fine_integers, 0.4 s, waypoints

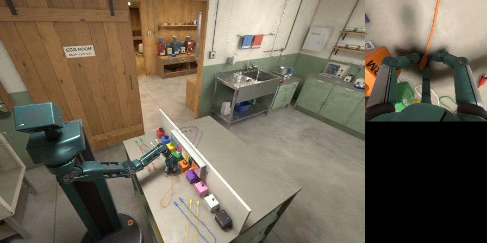R 18 582 875, 0 0 -100, -67 -75 0, 33, tips 0 -25 152, 21 12 152, -22 12 153. Base. Camera 814 205 1943, -72 42 -56, 48 87 3
1836,58171,87548,-29331,11192,51,3291,0,-2467,15189,2134,1232,15187,-2161,1248,15250,0,0,0

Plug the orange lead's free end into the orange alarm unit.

1739,58166,89066,-29330,11191,50,3580,0,-2565,15289,2234,1332,15287,-2268,1352,15258,1,0,3
